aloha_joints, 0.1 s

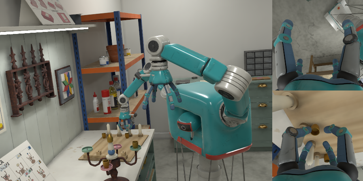R joints 50 120 -99 96 121 -45 -18, 189 -694 83, 1 0 -100, 98 -18 1, 43, tips 0 -28 123, 28 0 123, 0 28 123, -28 0 123. L joints 119 72 -72 92 -55 115 -34, 383 274 490, 0 0 -100, 0 -100 0, 126, tips 0 73 123, 73 0 123, 0 -73 123, -73 0 123. Torso joints 450. Base. Camera 891 1271 774, -37 -91 -20, -91 39 -9
[2.080, 1.252, -1.249, 1.609, -0.963, 2.013, -0.601, 1.00, 0.000, 0.073, 0.123, 0.073, 0.000, 0.123, 0.000, -0.073, 0.123, -0.073, 0.000, 0.123, 0.869, 2.090, -1.736, 1.668, 2.110, -0.787, -0.319, 0.34, 0.000, -0.028, 0.123, 0.028, 0.000, 0.123, 0.000, 0.028, 0.123, -0.028, 0.000, 0.123, 0.450, 0.000, 0.000, 0.000]

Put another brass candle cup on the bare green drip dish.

[2.080, 1.252, -1.249, 1.609, -0.963, 2.013, -0.601, 1.00, 0.000, 0.073, 0.123, 0.073, 0.000, 0.123, 0.000, -0.073, 0.123, -0.073, 0.000, 0.123, 0.853, 2.056, -1.769, 1.637, 2.130, -0.739, -0.360, 0.34, 0.000, -0.027, 0.123, 0.028, 0.000, 0.123, 0.000, 0.029, 0.123, -0.028, 0.000, 0.123, 0.450, 0.000, 0.000, 0.000]
